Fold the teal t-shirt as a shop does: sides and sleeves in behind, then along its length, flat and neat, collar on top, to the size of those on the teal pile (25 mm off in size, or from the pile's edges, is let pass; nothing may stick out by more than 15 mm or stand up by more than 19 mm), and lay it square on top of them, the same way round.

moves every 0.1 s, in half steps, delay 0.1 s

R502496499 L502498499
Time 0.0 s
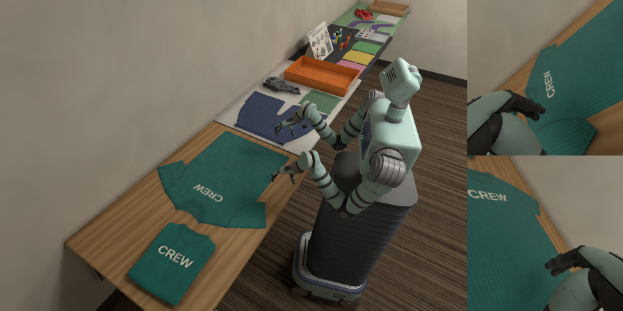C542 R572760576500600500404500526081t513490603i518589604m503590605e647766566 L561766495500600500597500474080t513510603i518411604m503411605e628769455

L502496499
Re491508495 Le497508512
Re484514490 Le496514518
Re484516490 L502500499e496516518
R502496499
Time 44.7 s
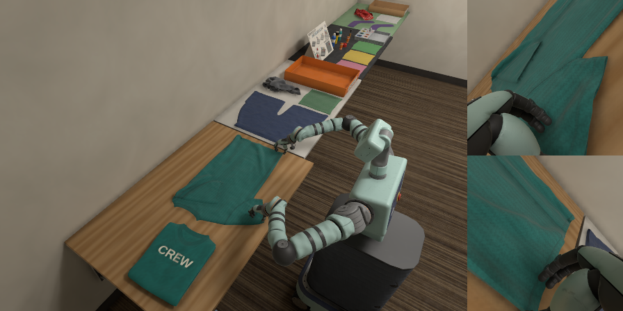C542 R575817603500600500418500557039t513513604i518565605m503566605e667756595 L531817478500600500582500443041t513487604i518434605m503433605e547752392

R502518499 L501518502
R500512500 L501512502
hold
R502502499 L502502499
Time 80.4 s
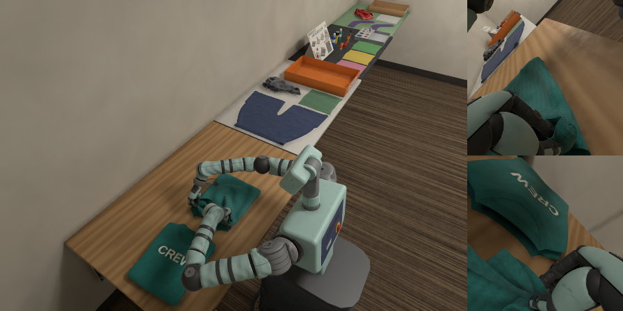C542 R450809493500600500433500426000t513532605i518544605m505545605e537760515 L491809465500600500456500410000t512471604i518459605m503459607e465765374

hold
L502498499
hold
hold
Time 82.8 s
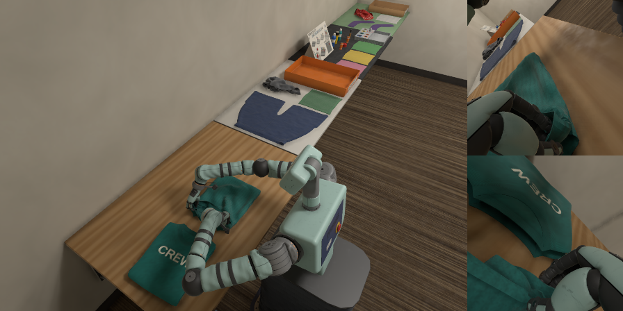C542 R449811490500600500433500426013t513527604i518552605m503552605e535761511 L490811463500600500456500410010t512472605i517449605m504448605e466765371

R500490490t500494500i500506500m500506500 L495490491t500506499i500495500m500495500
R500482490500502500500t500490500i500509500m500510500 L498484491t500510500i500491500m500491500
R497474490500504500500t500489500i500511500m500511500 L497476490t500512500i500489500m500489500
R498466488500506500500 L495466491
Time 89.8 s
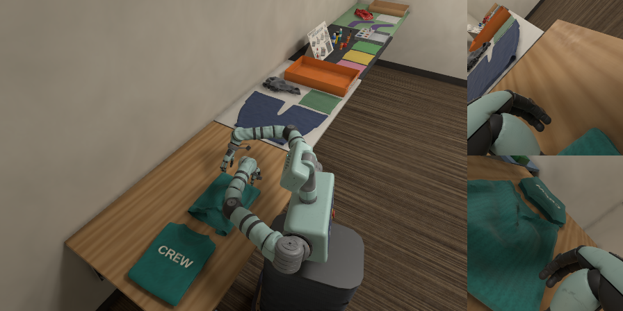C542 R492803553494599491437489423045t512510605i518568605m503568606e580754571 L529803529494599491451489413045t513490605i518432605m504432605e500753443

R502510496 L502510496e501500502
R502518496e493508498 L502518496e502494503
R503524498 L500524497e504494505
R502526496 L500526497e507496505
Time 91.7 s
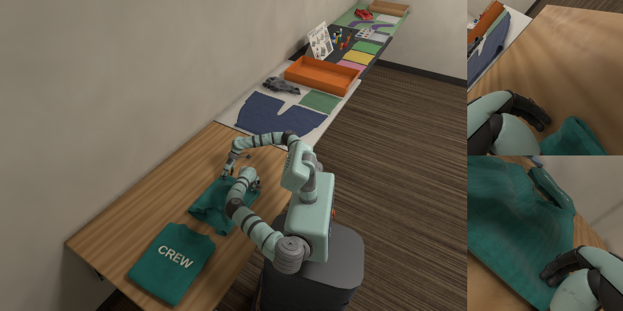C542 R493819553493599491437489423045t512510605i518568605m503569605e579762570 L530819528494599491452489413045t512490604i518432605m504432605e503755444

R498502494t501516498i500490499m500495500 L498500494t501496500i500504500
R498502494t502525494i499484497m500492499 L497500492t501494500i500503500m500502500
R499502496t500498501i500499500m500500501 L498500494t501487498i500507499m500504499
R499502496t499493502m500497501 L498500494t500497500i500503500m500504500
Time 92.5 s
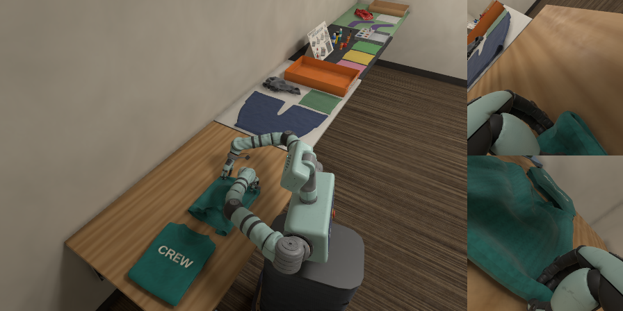C542 R491819551494599491437489423010t514534601i517554603m503558603e577762569 L529819526494599491452489413028t513482604i518442605m504440605e500755443

R499502496i500486496m500493499 L497500492t503473492i499517495m500508497
R499504496i500486496m500494499 L498502494t503473490i499517494m500510497
R499504496t502514494m500494499 L498502494t503479491i499515494m500509497
R499504496t502516493i499485495m500493498 L498502494t502483493
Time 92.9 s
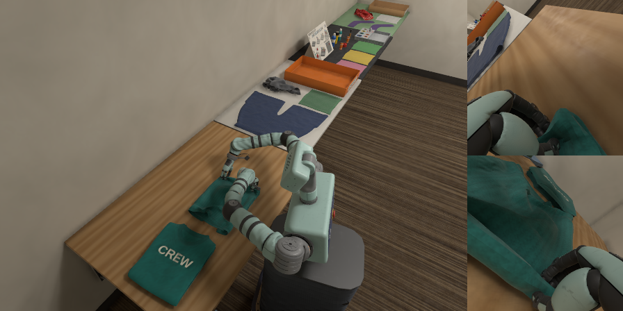C542 R491819550494599491437489423005t514536600i518552604m503555604e577762569 L528819525494599491452490413005t513467601i517450603m504448603e499755442

R498504494 L497502492i500514495m500506499
R497504492t502517492i499484494m500493498 L497502492t503483493i501515495
R495506494 L497502492t503482492m500507498
R495506494i500484494m501493498 L497502492t503481491i500517493m500508497
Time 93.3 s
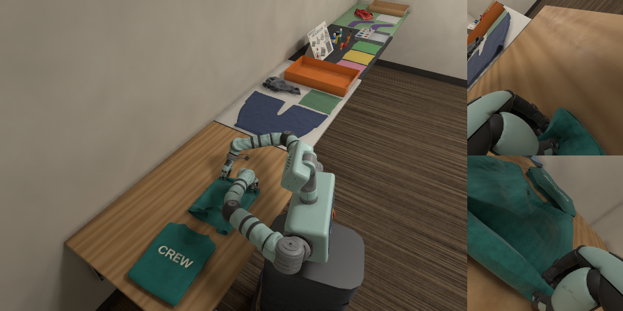C542 R490819549494599491437489423004t514536601i516552604m503553603e576763569 L528819525494599491451490413004t514466601i518450604m503449604e499755441

Rt502518492 L497502492
Lt502480491i498517493
Ri500484494
R500504497t502519491
Rm500493498 Li499518492m501508497
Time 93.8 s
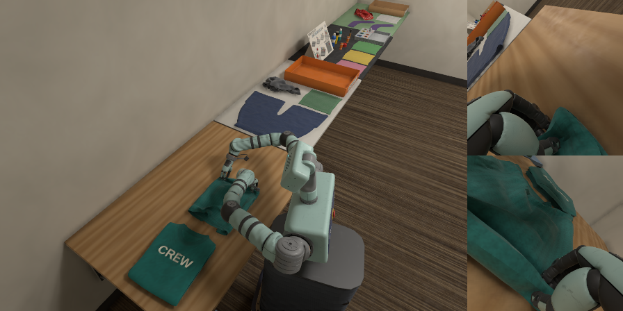C542 R490819549494599491437489423003t515536601i518552605m504552604e576763569 L527819524494599491452490413003t513466602i517450605m504449604e498755440

Ri499483493
Lt503479490i499519492m501509497
hold
Rm500493497 Lt502479490
Lt502478489m500509496
L500502497
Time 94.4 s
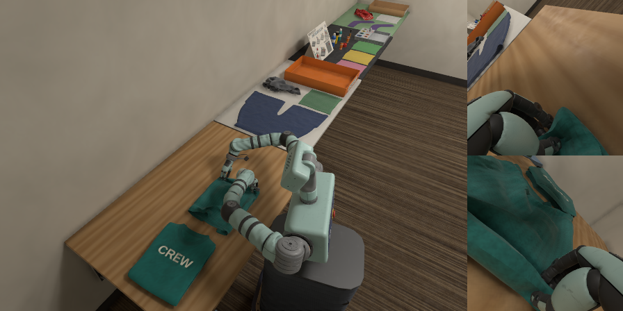C542 R490819549494599491437489423003t514536601i518552604m504552604e576763569 L527819524494599491452490413003t515467603i522452605m505450605e498755440

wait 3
Lt501477489
hold
Lm499510496
hold
R500500497 L499498496
R499496496 L498492494
R498488494 L497486492i495518492
R497478492502498499500t502520490i499482493 L497478492
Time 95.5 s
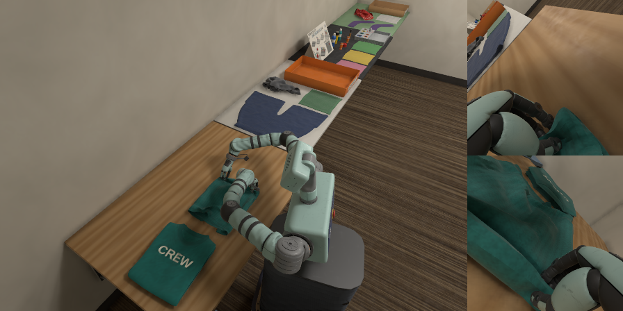C542 R490818549494599491437489423003t514536601i518552605m504552604e576762569 L527818524494599491452489413003t515467603i522452605m503451605e497754440

R497470490 L497470490502500499500
R496464488 L496466488t503476488i501519491
R496460488m500492497 L496460488502498499500
R493454488502500499500t502521490 L494454489
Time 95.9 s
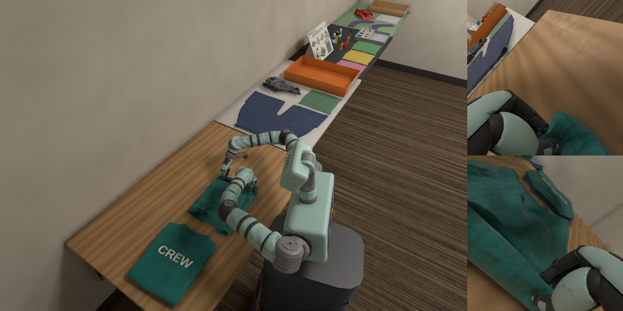C542 R488812547495600492437490423003t514536602i518552605m504552604e575759570 L525812522495600492452490413002t514467603i517452605m503452605e494749437

R492452486 L494452487t502476488m501509496
R492452486502498499500i499481492 L493452485502500499500i497519491
R492452486t502521489m500492497 L493452488e489472486
R490452485502498499500 L493454488502498499500e491470489
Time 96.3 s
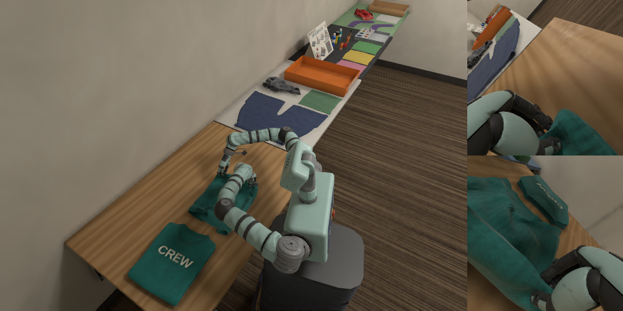C542 R486802545496600493438492422003t515536602i519551605m504552604e573754570 L524802520495600493452492412002t515467603i519452605m503451605e491743434

R492452486t501522489 L493454488
R492452486 L492452486502498499500
R490452485503498500500t501522488m500491496 L493452485i498520491
R492452483t501523488i497481492 L492452486
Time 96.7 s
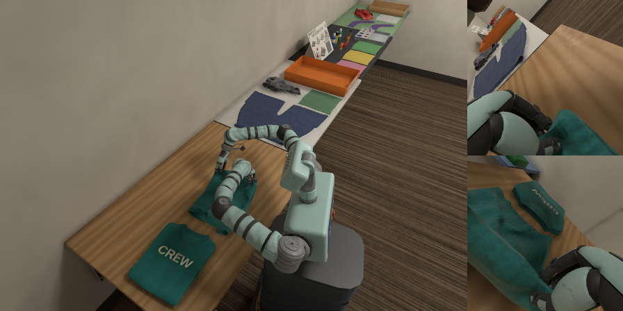C542 R484792542496600494439493421003t515536603i520551605m503552605e570750569 L522792518496600494454493412002t515467603i519452605m503452605e489736431

R492452483502498499500e482476496 L493452488502500499500
R492452486 L493452488502498499500t503475488
R490450485502498499500t501525487i492485493m501490496 L493452488502498499500
R492452486 L493452488502498499500
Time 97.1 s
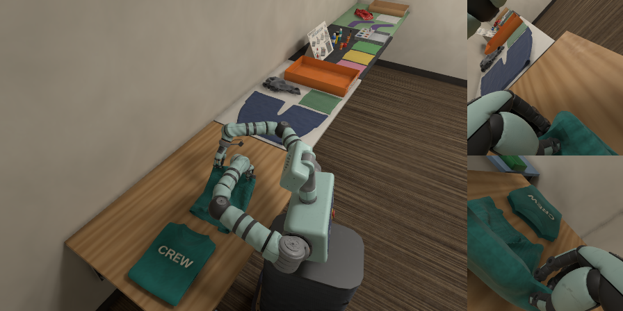C542 R482782539497600495440494421003t515534603i524547604m503552605e567745569 L520782516497600495454494411002t513467603i516452605m503452605e487731428

R492452486i494484493 L493452488502498499500i500521490m501510495
R492450486502498499500i499482492 L494452487
R493450488 L496452488502498499500t503475487
R493452488503498500500 L494452489
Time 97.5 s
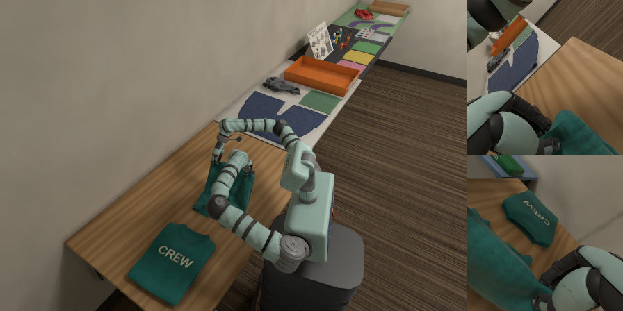C542 R480772537498600496441496420002t510534603i515549605m504550605e563741567 L518772513498600496455496411002t515467603i519452606m504452605e486726425

R493452488 L495450491502498499500
R494450489502498499500 L495450491
R494450489502498499500 L497450492502498499500e504474492
R494450492 L497450492
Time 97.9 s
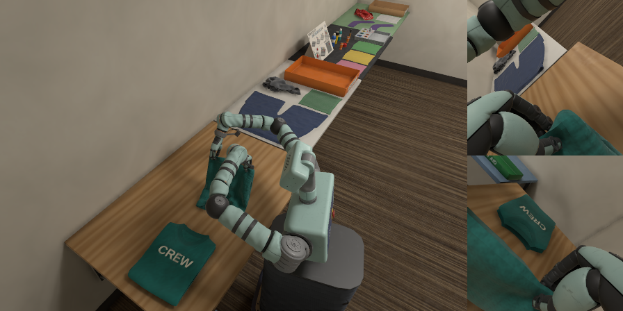C542 R478762535499600497442497419002t510534603i514549605m504550604e559736566 L517761512499600497457497410002t515467603i519452606m504452605e487720422

R495450491502498499500 L498450494502498499500
R497448492 L498450494
R496448495503500500500 L499450496503500500500m500510495
R496450495503498500500 L498450497503498500500
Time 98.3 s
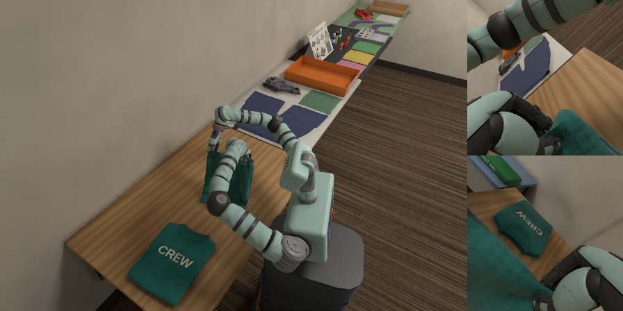C542 R477751534500600498443498418002t510534603i514549605m504550604e556732563 L516751512499600498458498409002t515467603i519452606m504451605e488715421

R498450494 L499450496
R499450496 L500450497
R500450497 L502450499502500499500
R502450499502500499500 L504450499
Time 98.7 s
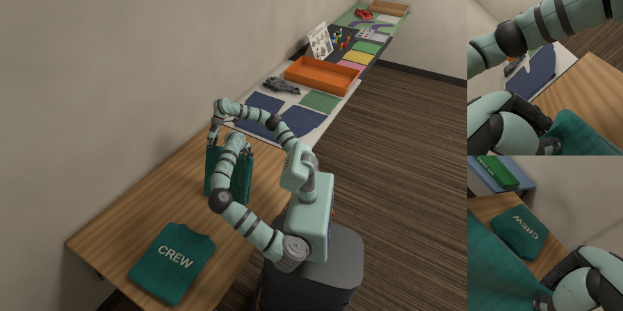C542 R476741534500600499443499418002t510534603i514549605m504550604e553727561 L515740512500600499458499409002t515467603i519452606m504451605e490711422

R502454499 L503454498
R503458498 L503458498
R503464498 L502466499
R503470498 L504470499
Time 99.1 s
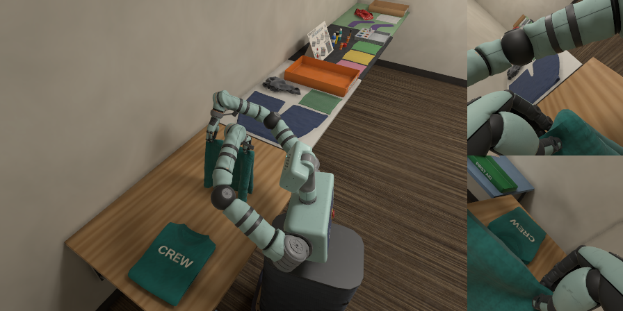C542 R476731534500600499443500418002t510534603i514549605m504550604e550722558 L515731512500600500458500409002t515467603i519452606m504451605e493707423

R502476499 L504476499
R502482499 L503482498
R503488498 L502488496
hold
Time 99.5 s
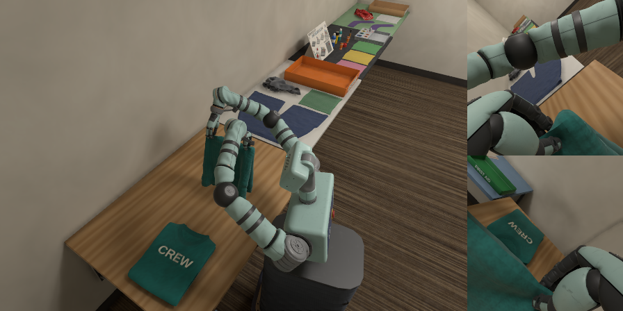C542 R476727534500600499444500417002t510534603i514549605m504550604e550720557 L515727512500600500458500409002t515467603i519452606m504451605e494706423

hold
hold
hold
hold
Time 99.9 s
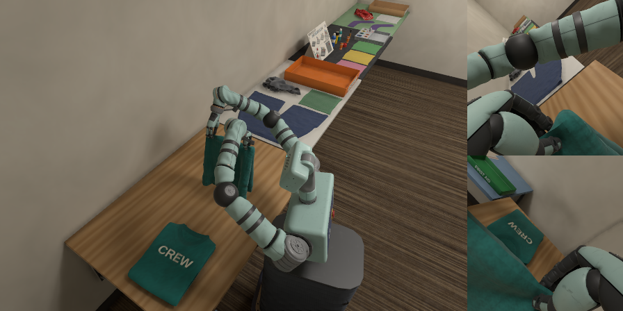C542 R477727534500600499443500418002t510534603i514549605m504550604e550720557 L515727512500600500458500409002t515467603i519452606m504451605e494706423

hold
hold
hold
hold
hold
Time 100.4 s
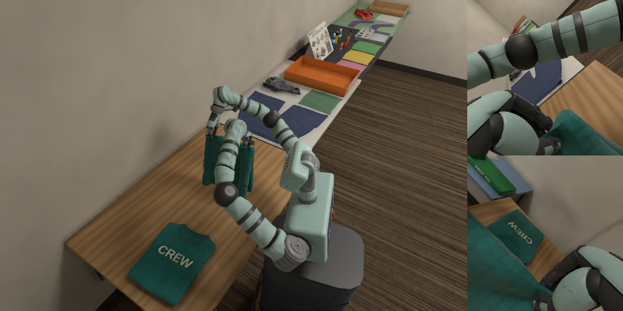C542 R477727534500600499443500418002t510534603i514549605m504550604e550720557 L515727512500600500458500409002t515467603i519452606m504451605e494706423

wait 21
B501503500
B503511500
B505522500
B508533500
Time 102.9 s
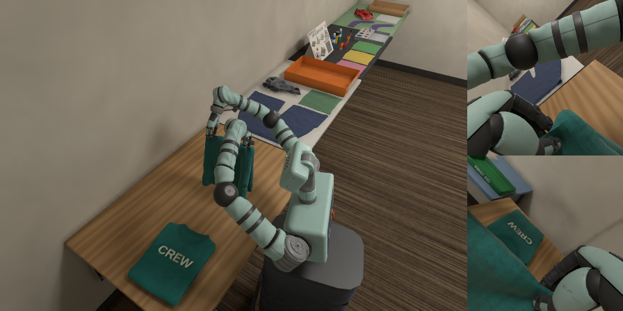C542 R476727533500600499443499418002t510534603i514549605m504550604e547720553 L514727511500600499458499409002t515467603i519452606m504451605e491706419

B511543500
B513551499
B514557499
B515560500
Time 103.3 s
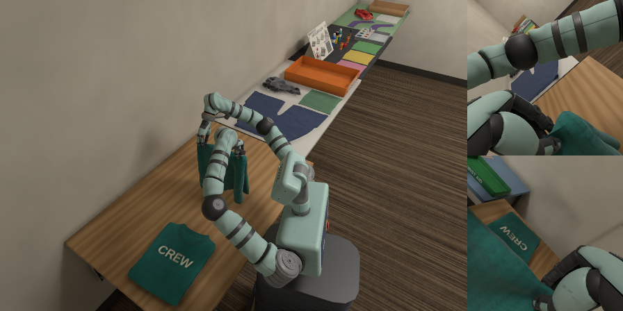C542 R463727514500600500443500418002t510534603i514549605m504550604e535720534 L502727492500600500458500409002t515467603i519452606m504451605e479706400

B515561500
B515560499
B514557499
B513552500
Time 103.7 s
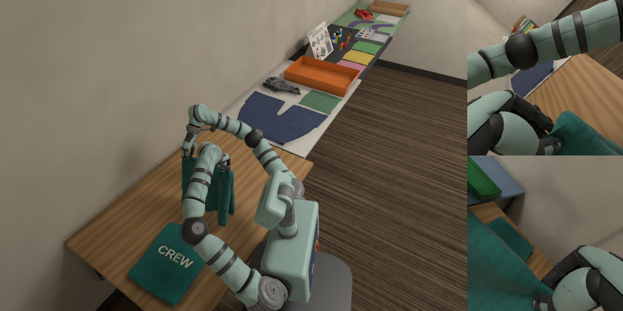C542 R449727491500600500443500418002t510534603i514549605m504550604e521720512 L487727469500600500458500409002t515467603i519452606m504451605e465706378

B511544500
B509535500
B506525500
B503513500
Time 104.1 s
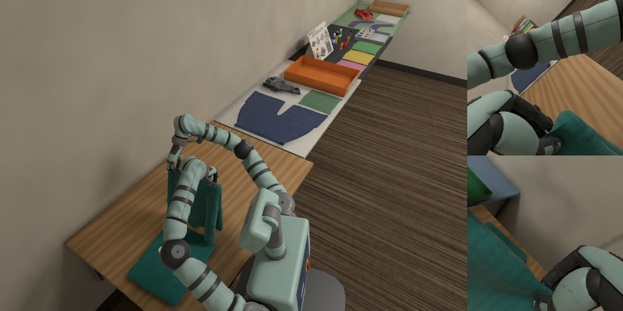C542 R438727475501600500443500418002t510534603i514549605m504550604e512720498 L477727453500600500458500409002t515467603i519452606m504451605e455705364

hold
hold
hold
hold
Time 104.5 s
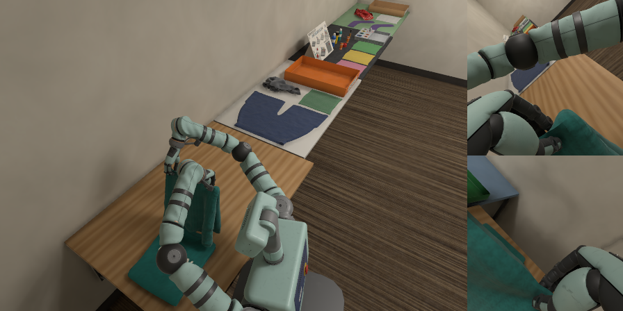C542 R438727474500600499443499418002t510534603i514549605m504550604e511720497 L477727452500600500458500409002t515467603i519452606m504451605e455705363

hold
hold
hold
hold
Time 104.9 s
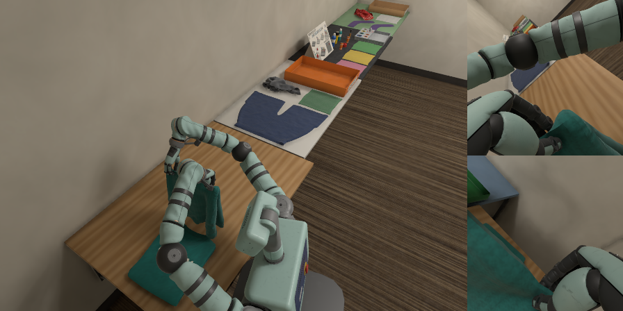C542 R437727474500600500443500418002t510534603i514549605m504550604e511720497 L476727452500600500458500409002t515467603i519452606m504451605e455706363

hold
hold
hold
hold
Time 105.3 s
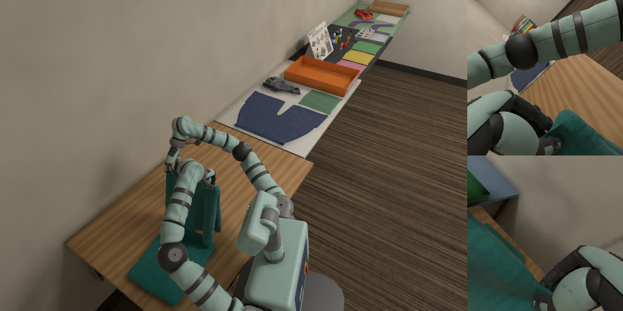C542 R438727474500600499443500418002t510534603i514549605m504550604e511720497 L476727452500600500458500409002t515467603i519452606m504451605e455706363

hold
hold
hold
hold
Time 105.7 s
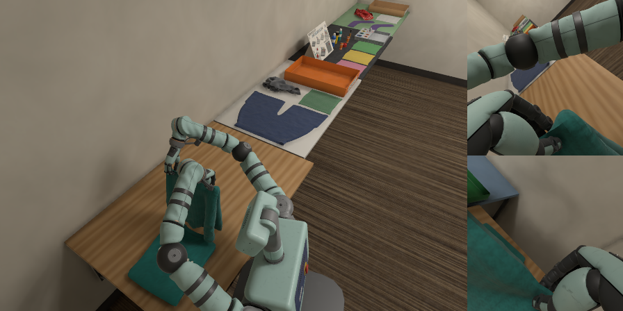C542 R437727474500600499443500418002t510534603i514549605m504550604e511720497 L476727452500600500458500409002t515467603i519452606m504451605e455706363

hold
hold
hold
hold
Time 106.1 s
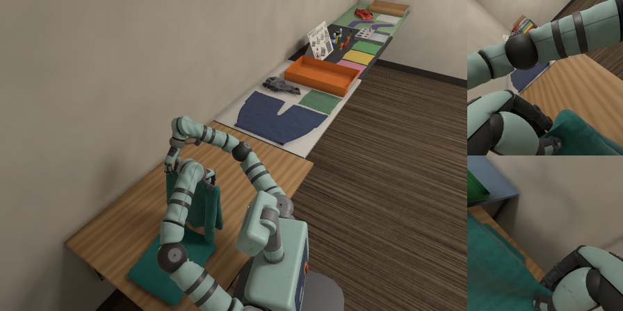C542 R437727474500600499443500418002t510534603i514549605m504550604e511720497 L476727452500600500458500409002t515467603i519452606m504451605e455706363

hold
hold
hold
hold
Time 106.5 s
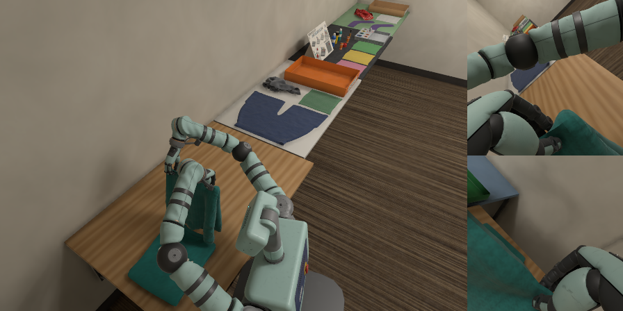C542 R437727474500600499443500418002t510534603i514549605m504550604e511720497 L476727452500600500458500409002t515467603i519452606m504451605e455706363

hold
hold
hold
hold
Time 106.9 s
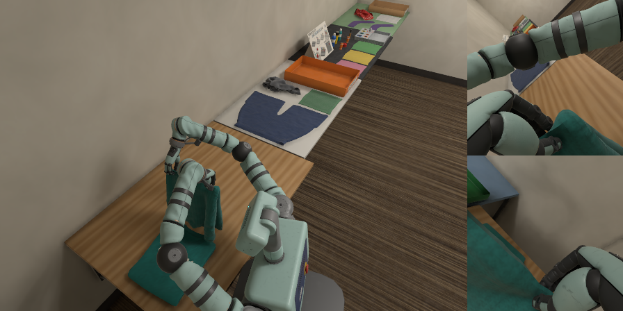C542 R437727474500600499443500418002t510534603i514549605m504550604e511720497 L476727452500600500458500409002t515467603i519452606m504451605e455706363

hold
hold
hold
hold
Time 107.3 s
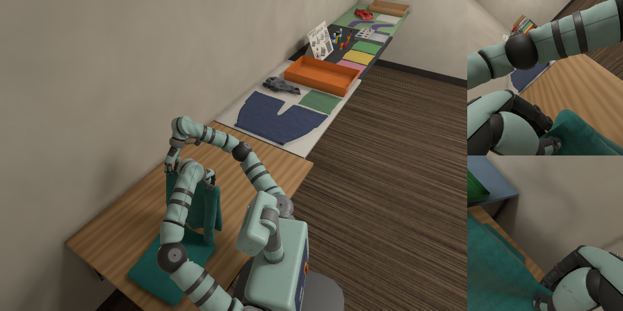C542 R437727474500600499443500418002t510534603i514549605m504550604e511720497 L476727452500600500458500409002t515467603i519452606m504451605e455706363

hold
R502502496 L502502496
R505508496 L502508496
R505514496 L503514498
R503518498 L505518496
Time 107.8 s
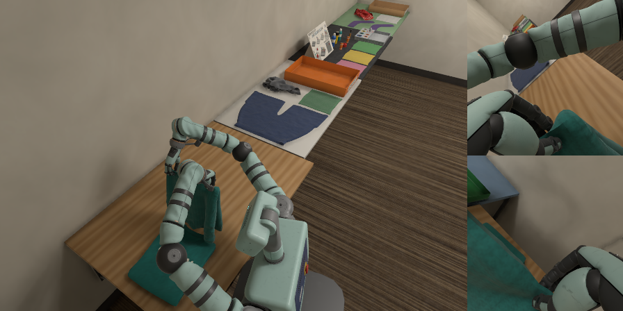C542 R438729474500600500443500418002t510534603i514549605m504550604e512721498 L476729452500600500458500409002t515467603i519452606m504451605e454707363

R502522496 L502524493
R500526490 L498528488
R494530482501502502500 L492530481500502500500
R489530476 L488530472
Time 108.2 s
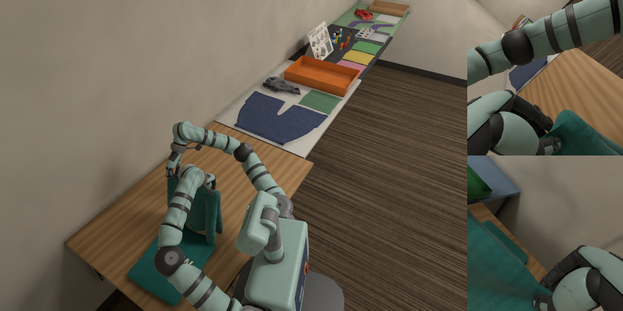C542 R438735473500600500443500418002t510534603i514549605m504550604e513725500 L476735451500600500458500409002t515467603i519452606m504451605e450710361

R485526468502500499500 L483528465
R480524462502500499500 L480524462502500499500
R479524461502502499500 L480522459
R482524461 L480524459502502499500
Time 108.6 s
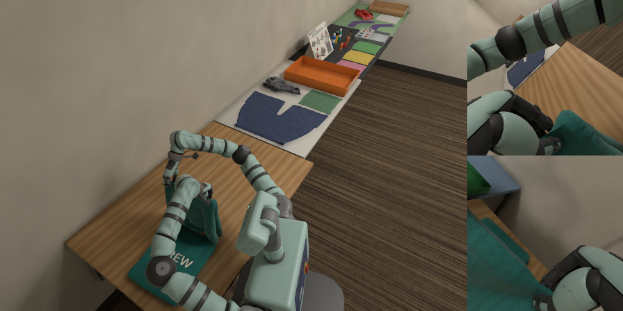C542 R433742467501600501442501418002t510534603i514549605m504550604e509728498 L472742444501600501457501409002t515467603i519452606m504451605e444715353

R482524461503500500500 L482526461503502500500
R480526462503500500500 L482526461502500499500
R480526462502500499500 L482526461503500498500
R483528462503500498500 L481528464e483522462
